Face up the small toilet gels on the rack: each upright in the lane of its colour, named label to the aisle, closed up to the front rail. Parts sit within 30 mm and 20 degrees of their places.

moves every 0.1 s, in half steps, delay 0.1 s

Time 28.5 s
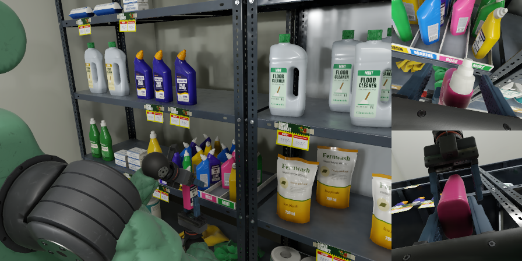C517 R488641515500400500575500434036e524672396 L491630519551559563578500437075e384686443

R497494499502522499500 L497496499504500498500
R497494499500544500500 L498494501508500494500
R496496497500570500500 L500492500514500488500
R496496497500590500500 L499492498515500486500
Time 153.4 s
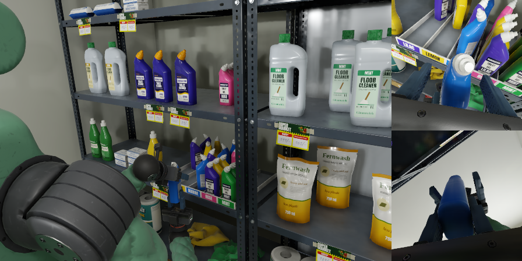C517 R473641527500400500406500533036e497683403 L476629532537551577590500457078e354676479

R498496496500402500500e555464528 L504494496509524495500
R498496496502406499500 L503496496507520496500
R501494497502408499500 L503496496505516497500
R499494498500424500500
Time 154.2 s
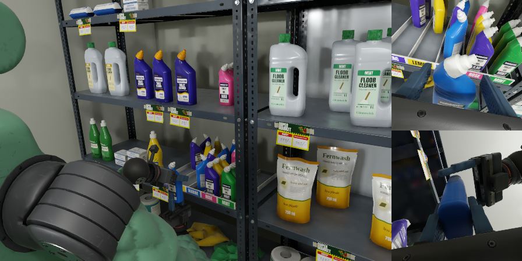C517 R473641527500400500437500422036e515672410 L477629531556544570578500437078e342674482

L499496498500500500460
L499496498500500500460
L499496498500500500460
L499498498500500500460
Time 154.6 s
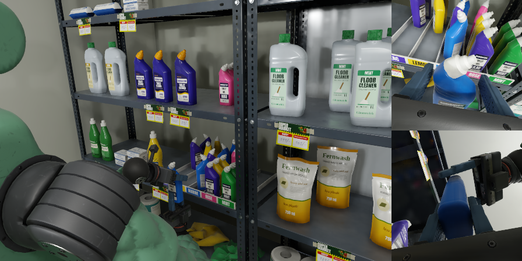C517 R473641527500400500437500422036e515672410 L477629531556544570578500437061e342674482

R499496498502500499519 L499498498500500500490
L499498498500500500490
R499494498500500500500 L499496498500500500490
hold
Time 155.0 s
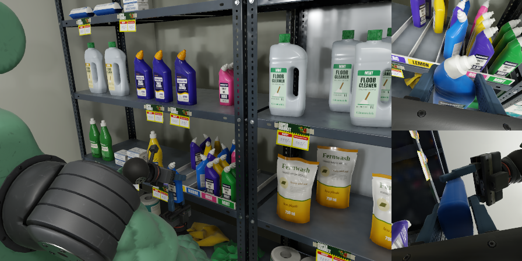C517 R473641527500400500437500422053e515672410 L477629531556544570578500438056e342674482

R499502498
R499528498
R499558498
R499576498
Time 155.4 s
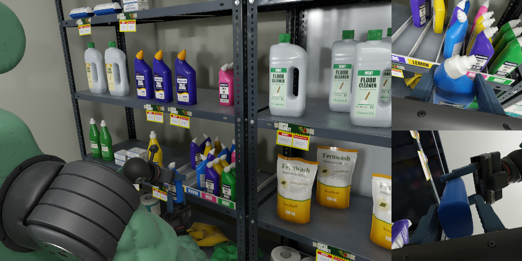C517 R473643527500400500437500422055e514672410 L477629531556544570578500437055e342674482

R499574498
R498544496
R498516496
hold
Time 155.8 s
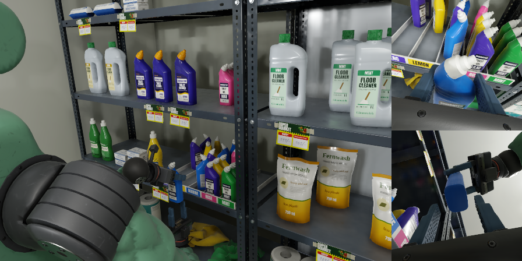C517 R473658527500400500437500422055e509674411 L477629531556544570578500437055e342674482

hold
L504482498
L510462497
L517436494e540478531
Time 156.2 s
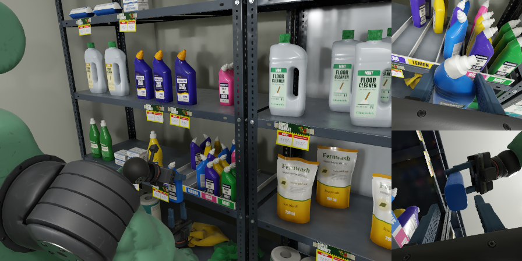C517 R473658527500400500437500422055e508675411 L477628531556544570578500437055e343674482

L522418491e556470539
L525402492e569462543
L528392493e577458546
L529386490e582450546
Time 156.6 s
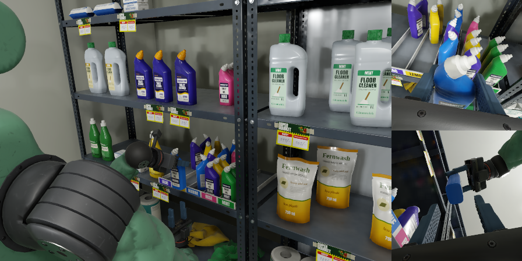C517 R473658527500400500437500422055e508674411 L481615530556544570578500437055e354668489

L529388490e583446543
L529388492e582442542
R499496498 L530386494e581438540
L530386494e580432538
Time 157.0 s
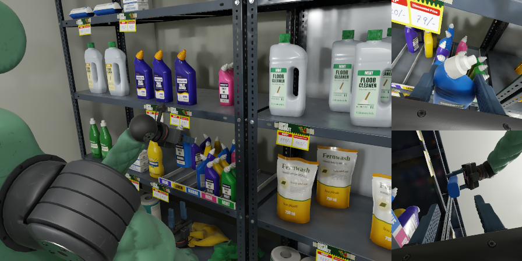C517 R473658527500400500437500422055e508675411 L488589529556544570578500437055e372656499

L529390496e575430534
L532388502e574426532
L535394507e568426528
L538398512e564424524
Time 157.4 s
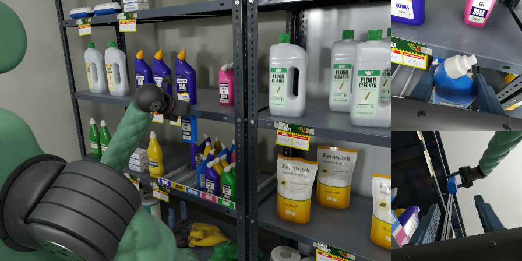C517 R473658527500400500437500422055e508674411 L495566529556544570578500437055e390640506

L541408519e555428519
L545422531e545434518
L548434541
L553456552
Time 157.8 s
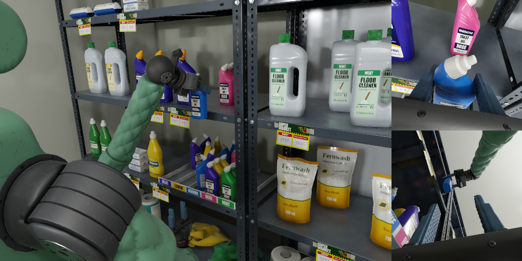C517 R473658527500400500437500422055e508674411 L505547534556544570578500438055e403624511

L558474561
L555494564
L548504559501502497500
L535510547
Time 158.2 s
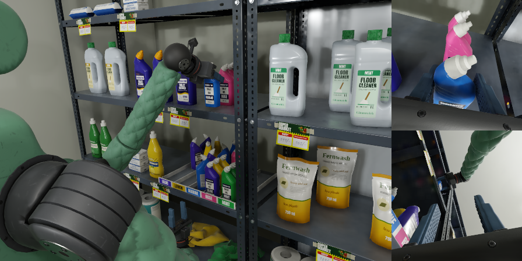C517 R473658527500400500437500422055e508675411 L517542546556544570578500438055e409615512

L524510535
L511508517
L500506504500500500514
hold
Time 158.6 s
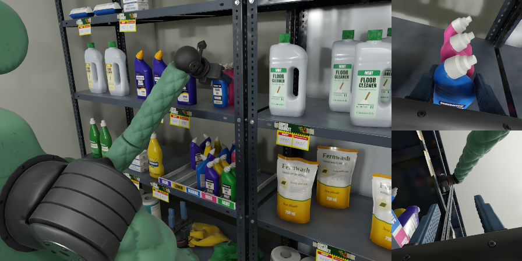C517 R473658527500400500437500422055e508675411 L524544554557544570578500437055e410614512

L496500497
hold
L497498499
hold
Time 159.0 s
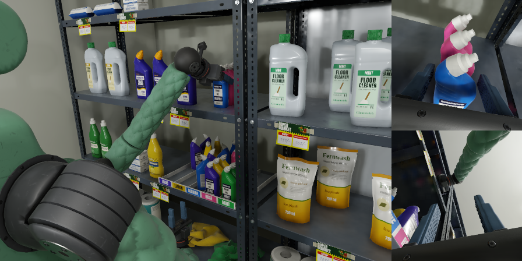C517 R473658526500400500437500422055e508675411 L524545554557544570578500437069e410615512

hold
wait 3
L495496498
hold
hold
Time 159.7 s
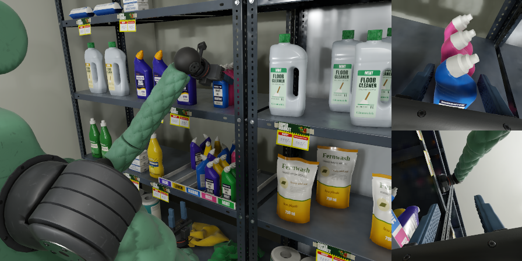C517 R473658527500400500437500422055e508675411 L524545554557544570578500437069e410615512

hold
R481496512 L485500483
R462496526e464492545 L471506465498502501500
R438496545e445490564 L457514455
R424496559e429486576 L446524451497502504491
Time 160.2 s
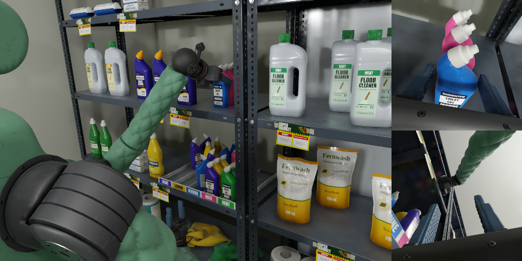C517 R470658529500400500437500422055e506674414 L521546551557544569577500437069e409617512

R419496561e419484579 L435538456
R421496560e415478579 L424550465496500502500
R435496549e428480566 L417560477495498503500
R450494534 L415568487496498504500e424564496
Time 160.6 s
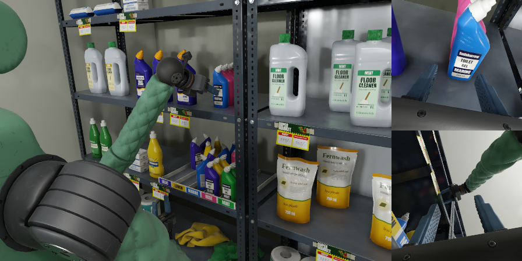C517 R454658542500400500437500422055e491671428 L508554542557546568577500436060e401627510

R477496516 L418572501496498504500
R491496505 L420578511496498504500
L429580520496498504500
L437582530496498504500
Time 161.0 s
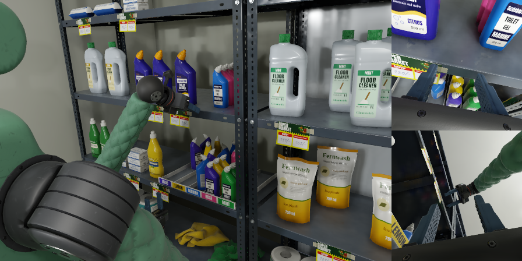C517 R447657547500400500437500422055e485670434 L492568541555550567577500437060e384641509

L447582541
L454586550496500502500
L464584557496500504500
L473582565
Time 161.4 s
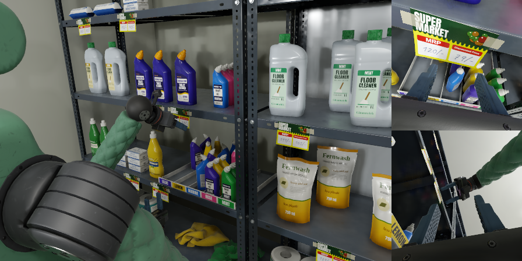C517 R447658547500400500437500422055e485670434 L478588551553553566578500437060e367653504

L482580572497500504500
L491576576496500502500e458512492
L497570578496500502500
L502568580497500504500
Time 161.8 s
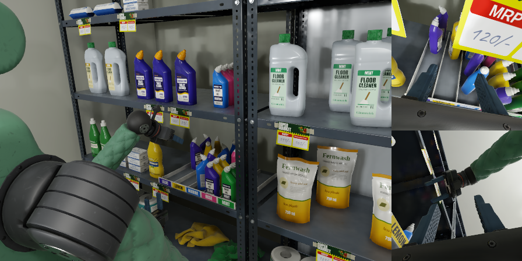C517 R447658547500400500437500422055e485669434 L474606566552556564578500437060e355657501

L508568581497500504500
L513564583
L517562583498500501500
L520560584497500504500
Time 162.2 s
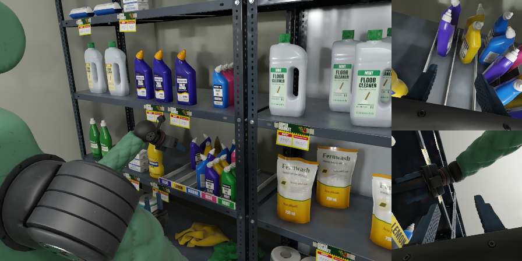C517 R447658547500400500437500422055e485669434 L475621584551559563578500437060e353657501

L522550579497500504500
L524544573497500504500
L519532555496500502500
L517518538496500502500
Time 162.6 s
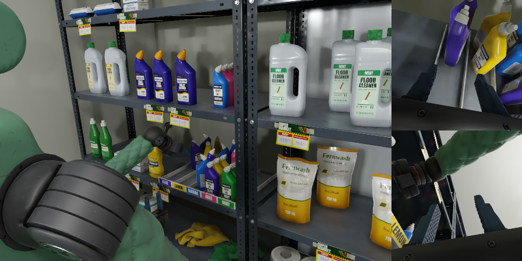C517 R447658547500400500437500422055e485669434 L479634602549561562578500437060e358654504

L509506518
hold
hold
hold
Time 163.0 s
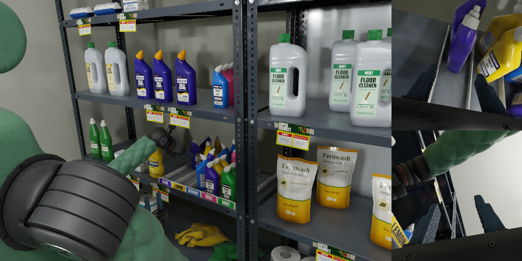C517 R447658547500400500437500422055e485669434 L481638608549563560578500437060e360652506

hold
hold
R504496498 L504496498
L507496496
hold
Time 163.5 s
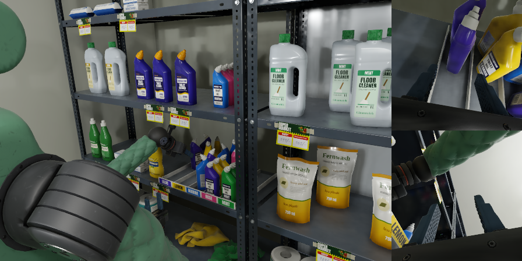C517 R447658547500400500437500422055e485669434 L481637608549563560578500437060e361652506

hold
hold
Le516502496
Le537516479
L503496496e556526465
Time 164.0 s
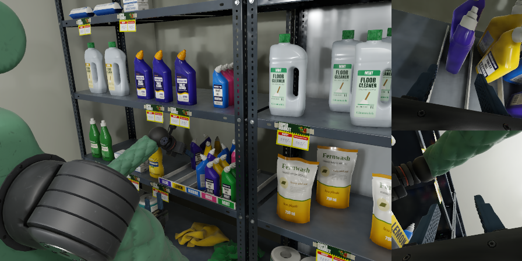C517 R447658547500400500437500422055e485669434 L482637608549563561578500437060e362652505

R503496496 Le564528459
Le566524458
Le566520458
Le569516458
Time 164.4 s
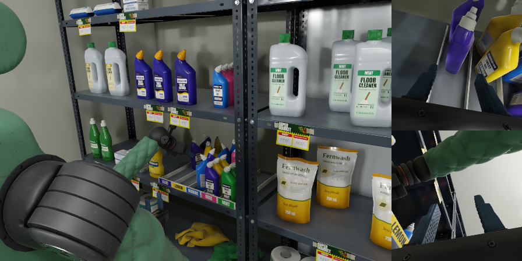C517 R448658547500400500437500422055e485670434 L482637608549563560578499437060e373658497

Le569512458
Le569508458
Le570502460
Le563500466
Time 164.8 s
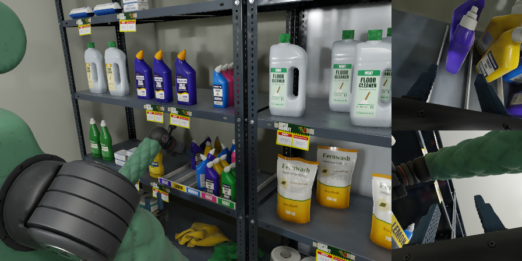C517 R447658547500400500437500422055e485669434 L482637608549563560578499437060e386662487

hold
hold
hold
hold
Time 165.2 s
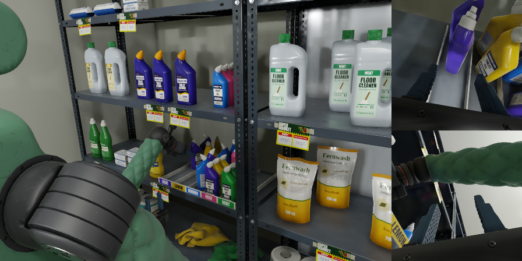C517 R448658547500400500437500422055e485670434 L482637608549563560578500437060e394663482

L507496510
L519498524502500499500
L530498537504500498500
L535498543505502497500
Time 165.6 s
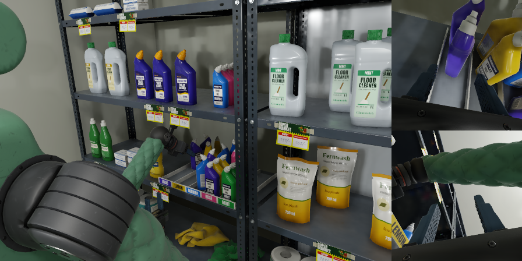C517 R447658547500400500437500422055e485670434 L484637610549562561578500437060e395661484

L541496546
L540500545504500498500
L534498536504498498500
L525498528504498498500
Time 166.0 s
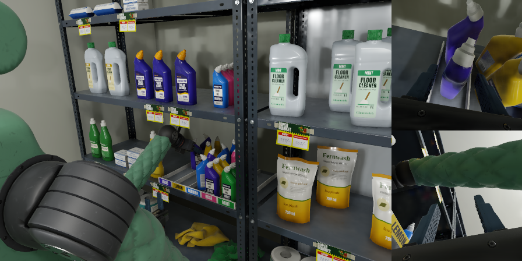C517 R448658547500400500437500422055e485670434 L492638620550560562577500437060e399654489

L511498512
hold
L499496498
L499496498500500500460
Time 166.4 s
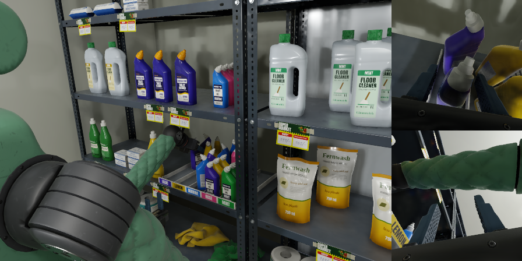C517 R447658547500400500437500422055e485670433 L496638624550559563578501437060e401651492

L499496498500500500460
L499498498500500500460
L499498498500500500464
hold
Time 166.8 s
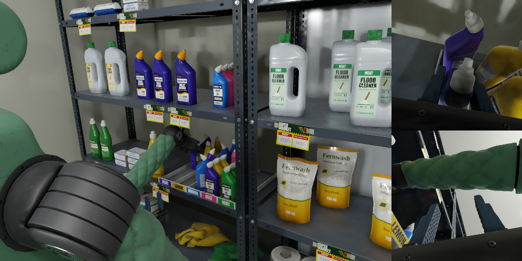C517 R448658547500400500437500422055e485670434 L496638624551559563578500437036e401650492

hold
R499498498500488500500 L495494489
R499498498500468500500 L485486479502500499500
R501496497500440500500 L471478461e493522481
R500494496500414500500 L457474446
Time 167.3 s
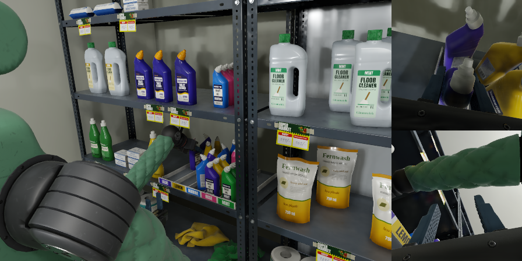C517 R448658547500400500451500413055e486669434 L493637622551558563578500437036e400652490

R500494496500400500500 L449476430502500499500
R499496498500394500500e508470534 L441476418504500498500
R499498498500396500500 L439478414
R500496500502394499500 L439478410
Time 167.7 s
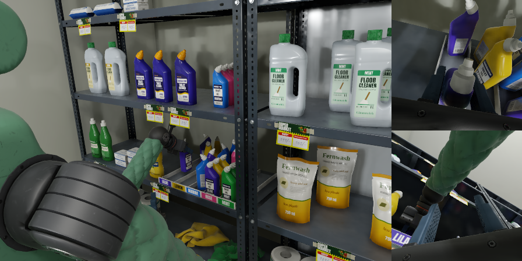C517 R447658547500400500522499402055e491665437 L482633607551557564578501437036e395663481

R499498498500404500500 L439480406498500501500
R499494498501426502500e484500508 L440480403
R500496496501454502500e474512497 L441484402498500501500
R498498496500478500500 L445488400
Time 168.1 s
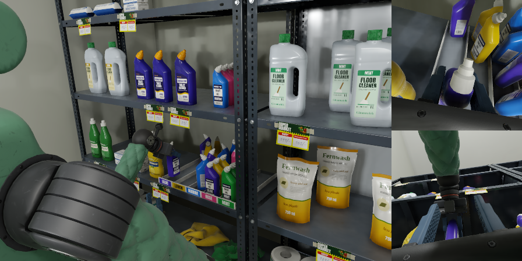C517 R447658547500400500575500433055e493662440 L469630587551558564578500438036e387674470

L448492403498500501500
L450498402e475536441
L454500405e476534440
L461500410e476530443
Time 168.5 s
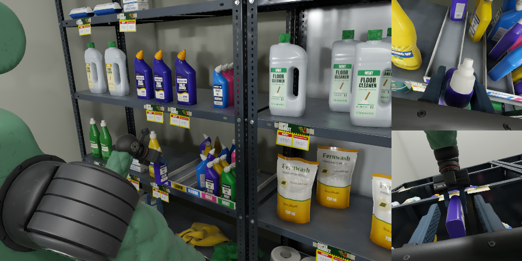C517 R447658547500400500578500438055e492663439 L457629566551559563578500438036e380682457

L470500428e477520455
L478502444e483514466
L486500464e490510480
L494498483e497504495
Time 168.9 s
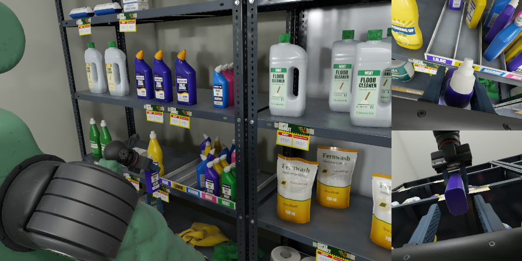C517 R447658547500400500578500437055e491663439 L451630552551559563578500438036e375688446

Le502498504
hold
R501496497
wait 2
L498496496
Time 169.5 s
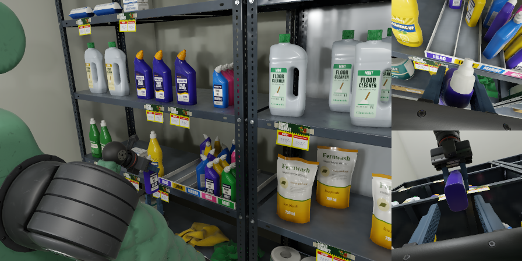C517 R447658547500400500578500437055e492663439 L451630552551559563578500438036e375689445

hold
hold
hold
R500458500500504500500
R501422502500506500500
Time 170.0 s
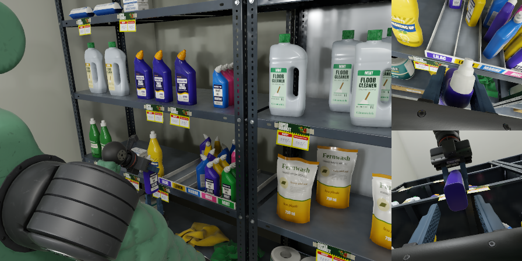C517 R447658547500400500578500437055e491663439 L451630552551559563578500438036e375689445

R503412501501506502500
R501430497500504500500
R499456498
hold
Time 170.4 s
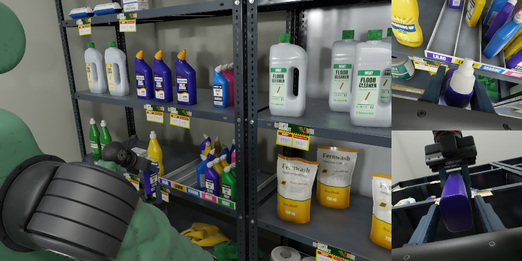C517 R448642548500400500575500434055e498662437 L451630551551559563578500438036e375689445

hold
R499498498502502499460
R498498496502502499460 L499496498
R500496496500500500460
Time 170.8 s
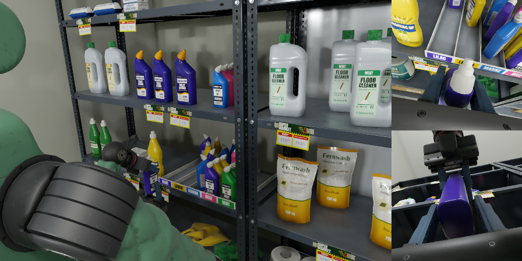C517 R448641548500400500575500434055e499662437 L451630552551559563578500438036e375689445

R501498497500498500460
R501496497500500500464
hold
L499498498500500500540
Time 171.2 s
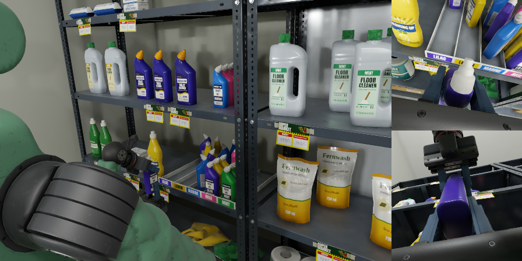C517 R448641548500400500575500434035e499662437 L451630552551559563578500438035e375689445

L499496498500500500540
L499496498500500500539
R499496498
hold
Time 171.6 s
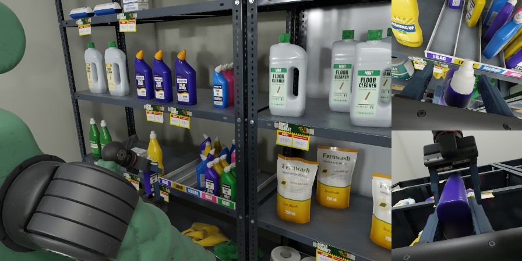C517 R448641548500400500575500434036e499662437 L451630552551559563578500437071e375689445

hold
R501494497500502500500
R501494497500520500500 L499494498
R499496498500544500500 L499492498
